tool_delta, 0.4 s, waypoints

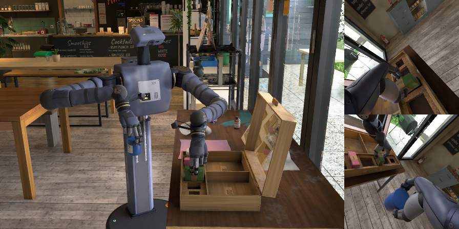R -175 548 1391, 0 100 0, 52 0 -86, 52, tips 15 12 124, 24 79 125, 6 79 125, -10 43 56, -22 42 51. L 81 653 1305, -1 100 0, 7 0 100, 23, tips 15 -27 124, 23 -65 125, 6 -65 126, -10 -43 56, -22 -42 50. Base. Camera 743, 0 30 95, 100 2 0

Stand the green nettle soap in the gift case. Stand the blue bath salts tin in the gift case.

R500500499500500500485t501517498i499491499m500492498r500500500l501500500 L500500513500500500485t501485496i499508498m500507497r500500500l501500500
